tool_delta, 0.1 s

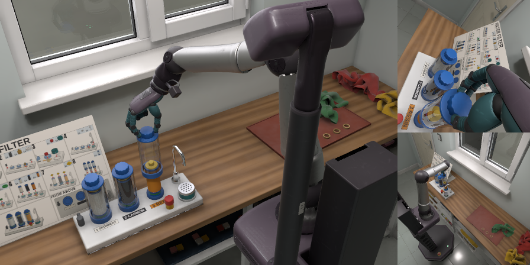R -187 767 1018, 1 100 -1, -97 1 -23, 35, tips 15 21 125, 23 70 126, 7 71 125, -10 43 56, -22 41 51. Base. Camera 1868, -2 61 79, 100 4 0

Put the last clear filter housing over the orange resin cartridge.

R500500538500500500485t501512498i499494499m500495499r500500500l500500500 B500500500
